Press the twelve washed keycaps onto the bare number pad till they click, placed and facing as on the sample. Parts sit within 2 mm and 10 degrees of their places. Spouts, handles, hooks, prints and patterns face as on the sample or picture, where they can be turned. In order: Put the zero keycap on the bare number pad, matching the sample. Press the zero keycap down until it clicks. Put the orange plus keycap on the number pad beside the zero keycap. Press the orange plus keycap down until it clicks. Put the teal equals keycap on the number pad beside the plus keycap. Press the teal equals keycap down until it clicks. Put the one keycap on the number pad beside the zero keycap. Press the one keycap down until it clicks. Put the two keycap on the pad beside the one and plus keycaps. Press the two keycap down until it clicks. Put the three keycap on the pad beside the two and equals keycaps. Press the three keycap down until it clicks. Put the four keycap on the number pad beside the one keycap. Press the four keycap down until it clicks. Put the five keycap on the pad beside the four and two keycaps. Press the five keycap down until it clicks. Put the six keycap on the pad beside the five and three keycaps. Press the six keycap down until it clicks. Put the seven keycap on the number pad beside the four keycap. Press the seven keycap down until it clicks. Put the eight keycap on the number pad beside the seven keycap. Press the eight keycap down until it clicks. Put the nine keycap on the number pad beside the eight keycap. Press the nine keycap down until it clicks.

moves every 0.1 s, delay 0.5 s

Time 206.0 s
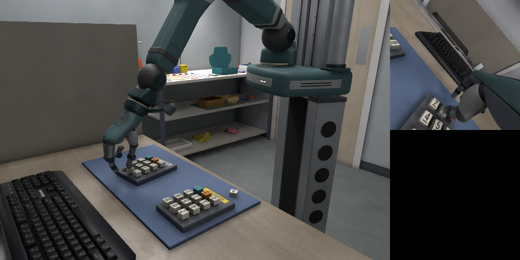C517 R454575421498600507429503430011t515528624i515566626m507543574e517455477

hold
hold
hold
R506498499500499500500t500498500i500501500
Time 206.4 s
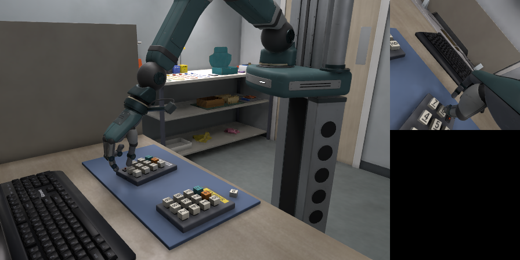C517 R454573422498600507429503430011t515529625i515566626m507543574e518453478

R514496496501497500500
R527495492501495500500i500501500
R540496489502492499500
R555498485503489499500
R565499481503486499500
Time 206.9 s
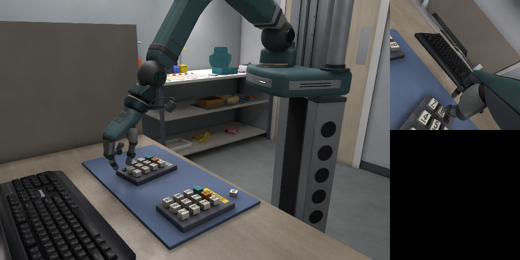C517 R455573422498600507429503430011t515529625i515566626m507543574e518452478

R570500480503485499500
R571500479504484499500
R572500479504483499500
R571501480503483499500
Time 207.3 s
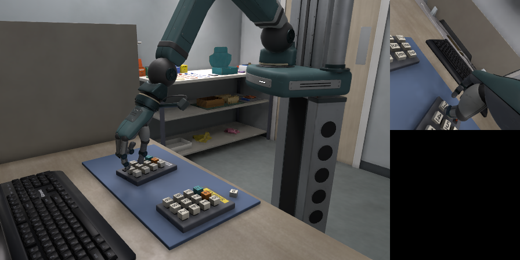C517 R468571418498600509436505424013t515527625i515567626m507543574e525447475

R563502482503485499500
R552504485502488499500
R536512489501492499500
R523519493501495500500
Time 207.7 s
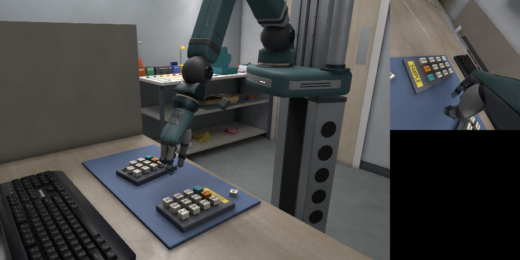C517 R496571410496599513455510411013t515527625i515567626m507543574e538442470

R511520496
R504515498500499500500
R502511499
R501508500
